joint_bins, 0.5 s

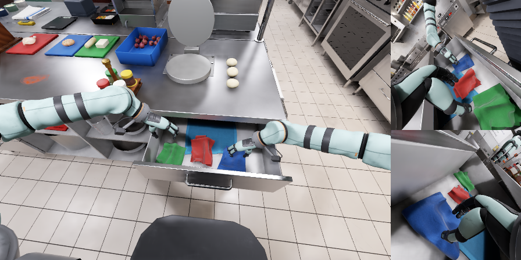R joints 67 55 -87 92 -78 39 108, 455 -141 723, 0 1 -100, 1 100 1, 42, tips 13 11 105, 17 66 105, 4 66 105. L joints 64 69 -66 109 120 -54 -31, 445 157 851, -1 -4 -100, -8 100 -4, 54, tips 13 -6 104, 18 -73 105, 3 -73 105. Torso joints 213. Base. Head 6 46. Camera 156 8 1325, 57 7 -82, 10 -100 -2

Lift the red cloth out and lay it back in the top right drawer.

144 115 119 136 111 120 168 120 127 128 128 128 128 128 128 128 128 128 128 128 128 128 128 128 172 128 128 128 128 128 128 128 128 128 128 128 128 128 128 128
